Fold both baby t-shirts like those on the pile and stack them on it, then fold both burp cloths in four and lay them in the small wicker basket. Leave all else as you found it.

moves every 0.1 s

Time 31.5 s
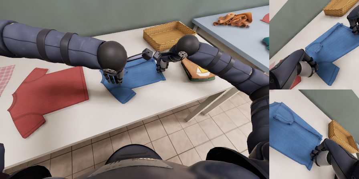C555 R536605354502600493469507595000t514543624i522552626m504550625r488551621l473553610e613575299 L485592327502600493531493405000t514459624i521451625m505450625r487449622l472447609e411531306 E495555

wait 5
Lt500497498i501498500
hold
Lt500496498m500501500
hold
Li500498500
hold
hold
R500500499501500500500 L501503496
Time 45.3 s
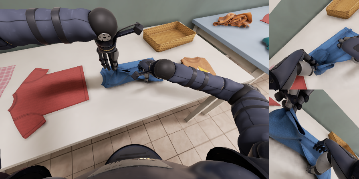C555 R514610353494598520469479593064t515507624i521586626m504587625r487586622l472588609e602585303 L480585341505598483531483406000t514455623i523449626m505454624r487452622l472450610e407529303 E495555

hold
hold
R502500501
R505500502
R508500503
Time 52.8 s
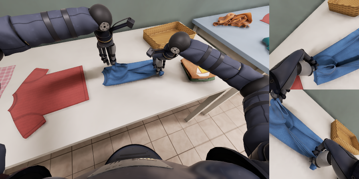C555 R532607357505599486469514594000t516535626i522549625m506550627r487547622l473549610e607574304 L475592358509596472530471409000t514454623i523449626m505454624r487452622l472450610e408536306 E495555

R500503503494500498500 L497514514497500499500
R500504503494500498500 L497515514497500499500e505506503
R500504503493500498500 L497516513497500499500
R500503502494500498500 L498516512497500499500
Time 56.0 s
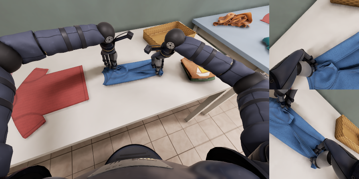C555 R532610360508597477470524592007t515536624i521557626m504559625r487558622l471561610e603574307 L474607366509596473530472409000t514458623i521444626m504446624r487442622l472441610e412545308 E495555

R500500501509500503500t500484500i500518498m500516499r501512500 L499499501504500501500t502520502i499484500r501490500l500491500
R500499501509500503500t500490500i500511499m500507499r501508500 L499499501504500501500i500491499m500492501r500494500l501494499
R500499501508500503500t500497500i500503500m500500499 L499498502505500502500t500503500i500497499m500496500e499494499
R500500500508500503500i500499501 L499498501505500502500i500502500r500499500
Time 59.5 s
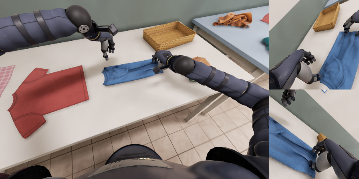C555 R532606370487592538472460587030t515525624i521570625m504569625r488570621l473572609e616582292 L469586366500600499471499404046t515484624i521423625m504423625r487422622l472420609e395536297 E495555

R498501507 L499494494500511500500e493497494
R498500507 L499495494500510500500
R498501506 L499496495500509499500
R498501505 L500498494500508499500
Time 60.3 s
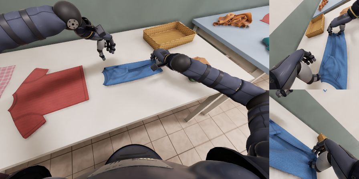C555 R531608375487592538472460587030t515525624i521570625m504569625r488570621l473572609e613583294 L469583361500600500448500415046t515484624i521423625m504423625r487422622l472420609e391537294 E495555

hold
hold
hold
R500497500499500499500t500495500i500505500m500505500r500505500l500505500 L501500499500502500500t500498500i500501500r500502500l500502500
R500494500498500499500t500490500i500510500m500510500r500510500l500510500 L502500499500503500500t500493500i500503500m500501500
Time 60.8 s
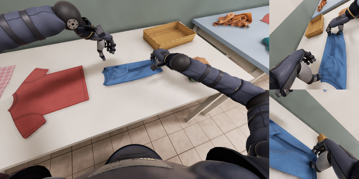C555 R531607375488592538471460587032t515524624i521571625m504570625r488571621l473573610e613582294 L469583361500600500446500416046t515483624i521423625m504423625r487423622l472421609e391537294 E495555

R500492501496501499500 L502500500500504500500t500499500i500501500m499500500
R501491501495501499500 L504500500500505500500i500501500m500502500
R501489501495501498500 L505500500500506500500t500502500
R501487501495501498500 L506500500500506500500
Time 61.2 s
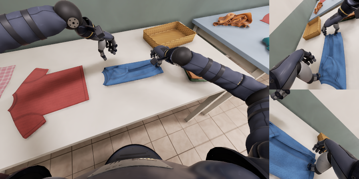C555 R531603375490594532472467590049t515515624i521579625m504579625r488580621l473581609e612579297 L471583361500600500440500420043t515482624i521425625m504424625r487424622l472422609e392538294 E495555

R500485501494502498500 L507500500500507499500
R501484501494503498500 L509500500500507499500
R504483501494503498500 L510501501500507500500
R508482500494504499500 L511501501500508500500
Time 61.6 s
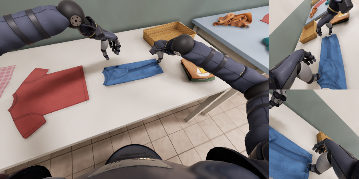C555 R532597375494597523475476594050t515515624i521579625m504579625r488580621l473582609e610575302 L475583361500600500432500427042t515482625i521425625m504425625r487424622l472422609e394539296 E495555

R515480499495505499500 L513501502500509500500
R523478499495506498500 L515501502500509500500
R531477498494508499500 L517501502500509500500e513498509
R537477498494509499500 L518501503500508500500e512499508
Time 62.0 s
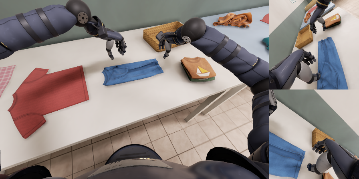C555 R542587374497599515484484597050t515515624i521580625m504579625r488580621l473582609e613568301 L481584362500600499422500437042t515482625i521425625m504425625r487424622l472422609e399540300 E495555

R541477497495508499500 L519500503501508500500
R543477496496508499500 L520501503500509500500
R541480496496508500500 L523503504500509500500
R538482497496508500500 L526504506500508500500
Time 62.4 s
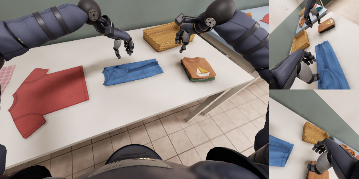C555 R560577373499600509496491600050t515515624i521580625m504579625r488580621l473582609e619562296 L491585364500600500415500448042t515482625i521425625m504425625r487424622l472422609e406542305 E495555

R536484497496507500500 L531506507500508500500
R534485497497506500500 L534508508500508500500
R532488496497506500500 L536509509501508500500e534506513
R530488496498506500500 L536509510501508500500e537505512
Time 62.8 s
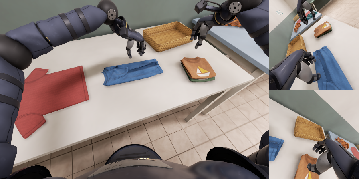C555 R576571371500600504506496600050t515515624i521580625m504579625r488580621l473582609e624558291 L505588367500600500409500459042t515482625i521425625m504425625r487424622l472422609e420545311 E495555

R528489496498505500500 L535510510500507499500e536507509
R526492497498505499500 L533510509500506499500
R523493497499504499500 L529510508501505500500
R520493497499503500500 L525510507501504500500
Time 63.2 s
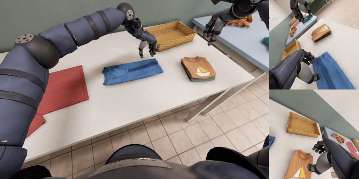C555 R587567369500600501514499599050t515515624i521580625m504579625r488580621l473582609e627556287 L520592371500600500405500468042t515482625i521425625m504425625r487424622l472422609e436547315 E495555

R517494497499503500500 L521510506500503500500
R513496498499502500500 L517509505500502500500
R507498499 L515510505501502500500
R502499500500501500500 L513510504
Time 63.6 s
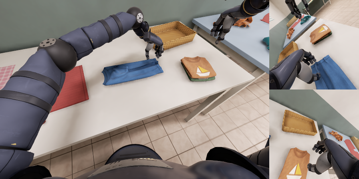C555 R593565368500600500516500599050t515515624i521580625m504579625r488580621l473582609e628555285 L528596374500600500404500472042t515482625i521425625m504425625r487424622l472422609e448551315 E495555

R500500500 L511509503
L509508503500501500500
L507508503
L506507502
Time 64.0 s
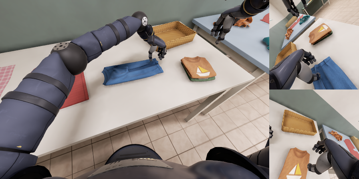C555 R593565368500600500517500599050t515515624i521580625m504579625r488580621l473582609e628555285 L532600376500600499404499473042t515482625i521425625m504425625r487424622l472422609e454553315 E495555

L505506502
L504505502
hold
hold
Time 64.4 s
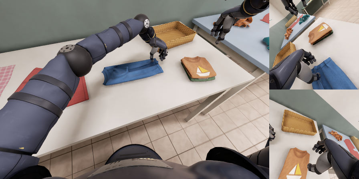C555 R593565368500600500517500599050t515515624i521580625m504579625r488580621l473582609e628555285 L534602376500600500404500473042t515482625i521425625m504425625r487424622l472422609e457554315 E495555

hold
L500502500
L500504500
L500506500
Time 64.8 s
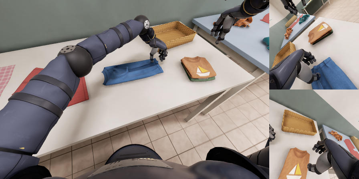C555 R593565368500600500517500599050t515515624i521580625m504579625r488580621l473582609e628555285 L534604376500600500404500473042t515482625i521425625m504425625r487424622l472422609e457555315 E495555

L499507500
L499508500
L499509500500500501500
L500510499
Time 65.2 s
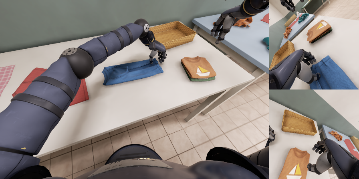C555 R593565368500600500517500599050t515515624i521580625m504579625r488580621l473582609e628555285 L534607376499600500404499473042t515482625i521425625m504425625r487424622l472422609e458557314 E495555

L500509499
L499508500500500501500
L499507500
L500506500
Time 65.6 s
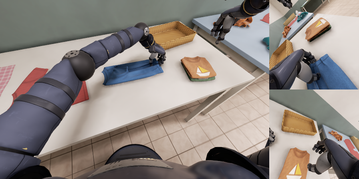C555 R593565368500600500517500599050t515515624i521580625m504579625r488580621l473582609e628555285 L534611376498600500404498473042t515482625i521425625m504425625r487424622l472422609e458559314 E495555

L500505500
hold
hold
L499501499t500496500i500504500m500504500r500505500l500505500
L498501499t500495500i500505500m500505500l500506500e498496501
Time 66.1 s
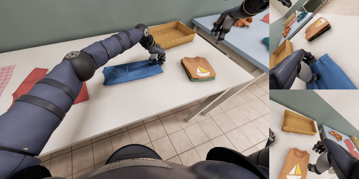C555 R593565368500600500517500599050t515515624i521580625m504579625r488580621l473582609e628555285 L534612376498600500404498473041t515481625i521425625m504426625r487425622l472423609e458559314 E495555

Re500501500 Lt500495500i500505500m500505500r500506500l500506500e499497501
L497501500t500495500i500505500m500505500r500506500l500505500
L497501499t500495500i500505500m500505500r500506500l500505500
L497501500t500495500i500505500m500505500r500506500l501505500
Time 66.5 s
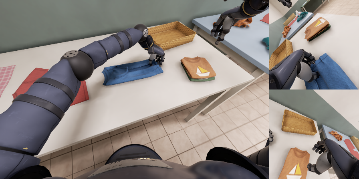C555 R593565368500600500517500599050t515515624i521580625m504579625r488580621l473582609e628555285 L533612376498600500404498473029t515476625i521432626m504432625r487433622l472431609e457559314 E495555

L497501500t500495500i500506500m500505500r500506500l501505500
L498502499t500494500i500505500m500505500r500506500l500505500
L498502499t500494500i500506500m500505500r500506500l500505500
L498502500t500494500i500506500m500505500r500506500l500505500
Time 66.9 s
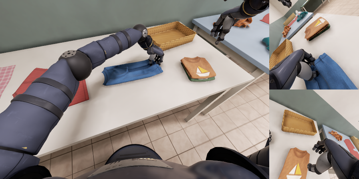C555 R593565368500600500517500599050t515515624i521580625m504579625r488580621l473582609e628555285 L532612376498600500404498473018t515471625i521438626m504439625r487440622l472437609e455559315 E495555

L498502500t500493500i500506500m500505500r500506499l500505500
L498502500t500493500i500506500m500505500r500506499l500505500
L498502500t500492499i500506500m500505500r500506500l500505500
L497502499t500491499i500507500m500506500r500505500l500505500
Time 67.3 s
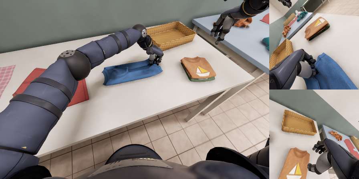C555 R593565368500600500517500599050t515515624i521580625m504579625r488580621l473582609e628555285 L531612376498600500404498473006t515466625i521445626m504444626r487448622l472444609e454559315 E495555

Lt500491499i500507499m500506500r500505500l500505500
L498502500i500507498m500506499l500505500
Lt501495499i500505499l500504500
Lt502482494i499510496m500506497
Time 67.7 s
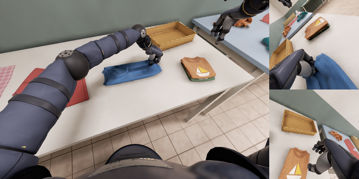C555 R593565368500600500517500599050t515515624i521580625m504579625r488580621l473582609e628555285 L531612375498600500404498473001t515463626i521448626m504448627r487453622l472450609e453559315 E495555

Lt503469487i498517493m501509495
Lt505460480i497521490m501511493
Lm501511494
hold
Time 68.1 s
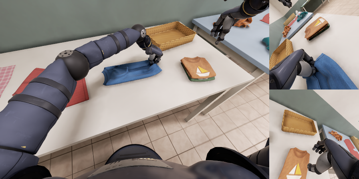C555 R593565368500600500517500599050t515515624i521580625m504579625r488580621l473582609e628555285 L530612375498600500404498473000t515462626i522448626m504449626r487453622l472451609e453559315 E495555

hold
L498495499500501499500
L497487499500501498500
L496482499500500497500
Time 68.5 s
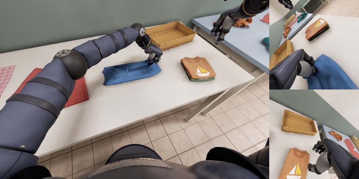C555 R593565368500600500517500599050t515515624i521580625m504579625r488580621l473582609e628555285 L530609375499600500403499474000t515462625i523448626m504449626r487453622l472451609e451558315 E495555

L494481498501500497500
L493481497501500497500
L491482497500500497500
L489483497500500497500e481490500
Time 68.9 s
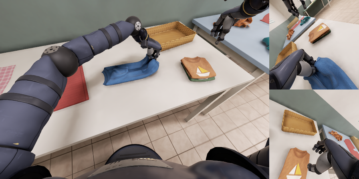C555 R593565368500600500517500599050t515515624i521580625m504579625r488580621l473582609e628555285 L527601374504600501404504474000t515462625i523448626m504449626r487453622l472451609e444556315 E495555

L488483497501500497500e479490499
L486483496501500497500
L486485496
L491492497500500499500
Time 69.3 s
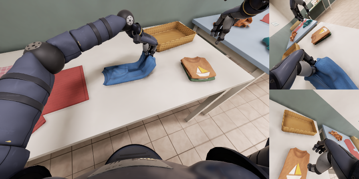C555 R593565368500600500517500599050t515515624i521580625m504579625r488580621l473582609e628555285 L521594373508600502404508474000t515462625i523448626m504449626r487453622l472451609e435552315 E495555

hold
L500500500
hold
hold
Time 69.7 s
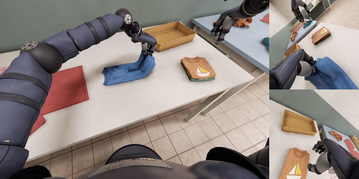C555 R593565368500600500517500599050t515515624i521580625m504579625r488580621l473582609e628555285 L521593372508600502404508474000t515462625i523448626m504449626r487453622l472451609e434552315 E495555

L493495497500500499500
L486489495501500498500
L482487495501500497500
L481488495500500497500i496522490
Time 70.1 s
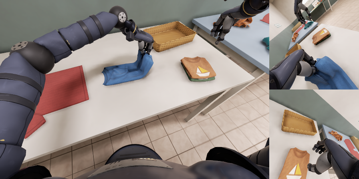C555 R593565368500600500517500599050t515515624i521580625m504579625r488580621l473582609e628555285 L516590371511599503404511474000t515462625i523448626m504449626r487453622l472451609e428551314 E495555

L480490495500500497500
L480491494
L480492494501500498500
L480493494501500497500
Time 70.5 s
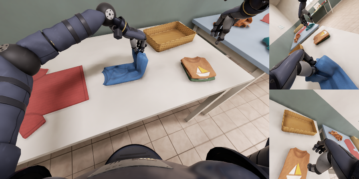C555 R593565368500600500517500599050t515515624i521580625m504579625r488580621l473582609e628555285 L507585368514599504405515474000t515462625i522448626m504449626r487453622l472451609e418552311 E495555

L479494494500501497500e478500491
L478494494500501497500
L478496494500500498500
L479498493500500498500
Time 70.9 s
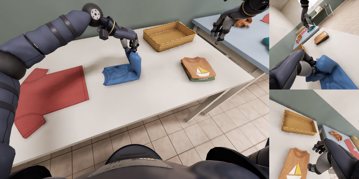C555 R593565368500600500517500599050t515515624i521580625m504579625r488580621l473582609e628555285 L498583366519598505405519474000t515462625i522448626m504449626r487453622l472451609e408553307 E495555

L479498493501500497500
L478499494501500497500
L478501494500500498500
L479502494500500498500
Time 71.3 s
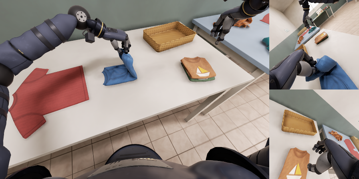C555 R593565368500600500517500599050t515515624i521580625m504579625r488580621l473582609e628555285 L488583363522597506406523474000t515462625i522448626m504449626r487453622l472451609e399555301 E495555

L481503494500500497500e483505487
L481504494501500497500e483503487
L481506494501500498500
L481507495500500498500
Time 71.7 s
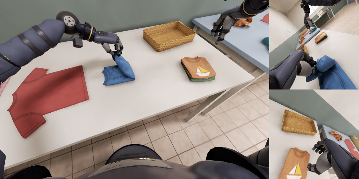C555 R593565368500600500517500599050t515515624i521580625m504579625r488580621l473582609e628555285 L480584360526596508407527474000t515462625i522448626m504449626r487453622l472451609e392557296 E495555

L483507495500501497500
L484509495500501497500
L485510495500500498500
L486511496501500498500
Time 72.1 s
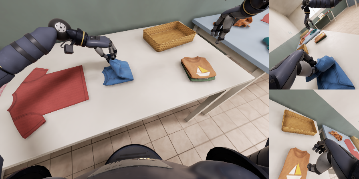C555 R593565368500600500517500599050t515515624i521580625m504579625r488580621l473582609e628555285 L473588358530595508408531475000t515461625i522448626m504449626r487453622l472451609e387561290 E495555

L487511497501500497500
L489511497
L494507498500500499500
hold
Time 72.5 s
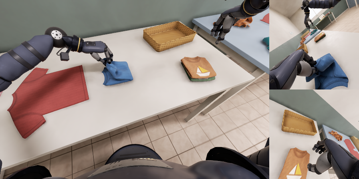C555 R593565368500600500517500599050t515515624i521580625m504579625r488580621l473582609e628555285 L468593357533594509409534475000t515461625i522448626m504448626r487453622l472451609e384565286 E495555

L500500500
hold
hold
L500502500501500499500
L500505500
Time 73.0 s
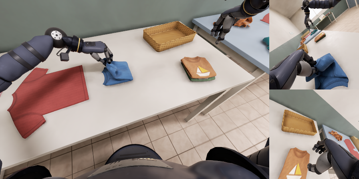C555 R593565368500600500517500599050t515515624i521580625m504579625r488580621l473582609e628555285 L468593357534594509410535475000t515461625i522448626m504448626r487453622l472451609e384565286 E495555

L500508499500500499500
L500509500500500498500
L501510500501500497500
L501510500
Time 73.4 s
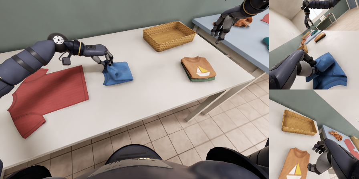C555 R593565368500600500517500599050t515515624i521580625m504579625r488580621l473582609e628555285 L469597357536593510411538476000t515461625i522448626m504448626r487453622l472451609e384568285 E495555

L500510500500500498500
L501510500501500498500
L501508500501500498500
L500506500e500501499
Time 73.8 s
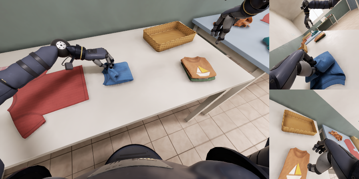C555 R593565368500600500517500599050t515515624i521580625m504579625r488580621l473582609e628555285 L469601357539591511412540476000t515461625i522448626m504449626r487453622l472451609e384571284 E495555

hold
hold
hold
hold
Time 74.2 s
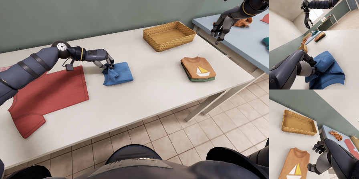C555 R593565368500600500517500599050t515515624i521580625m504579625r488580621l473582609e628555285 L469602357539591511412541476000t515461625i522448626m504449626r487453622l472451609e384571284 E495555

L499499499499500502500t504467484i497519492m500508495r500498500l500498500
L499499499499500504500t502486493i499504497m500497498r499489501l498491501
L499499499499500505500t500510499i499486500m500484500r500479501l499480501
L499499500499500505500t500519500i499481499m501480500r500478500l500479500
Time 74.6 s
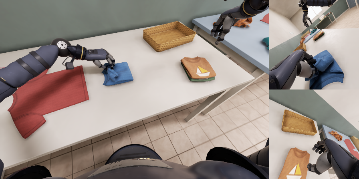C555 R593565368500600500517500599050t515515624i521580625m504579625r488580621l473582609e628555285 L468602357534594509410535475009t515463624i522441626m504439625r487438623l470437610e384569285 E495555

L499499500499500505500t500522500i499481498m501482500
L498499499498500505500t500512500i499490499m500492500l501493499
L498498499498500505500t500503500i500497500l501496499
L499499500499500505500i500501501
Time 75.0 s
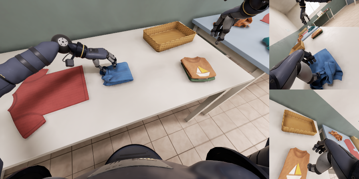C555 R593565368500600500517500599050t515515624i521580625m504579625r488580621l473582609e628555285 L467602357526596507407527475038t515480624i521427625m504427625r487428622l472426609e385566287 E495555

L499499500499500505500t500499500
L499499499499500505500
L499499499499500505500
L499499499498500505500
